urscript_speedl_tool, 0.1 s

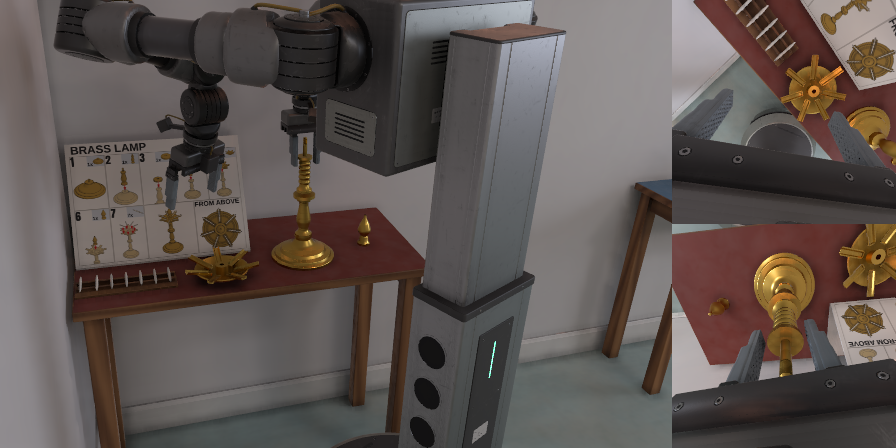R -52 536 1514, 0 100 0, -90 0 -44, 46. L -284 553 1314, -19 97 15, 57 -1 82, 110. Base. Camera 1496, 2 42 91, 100 -4 0

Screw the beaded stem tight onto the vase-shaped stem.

speedl(in_tool([0.000, 0.000, 0.000, 0.00, 0.00, 0.00]), a=5) # right
rq_move(240) # right
speedl(in_tool([0.000, 0.000, 0.000, 0.00, 0.00, 0.00]), a=5) # left
rq_move(0) # left
set_base([0.000, 0.000, 0.00])
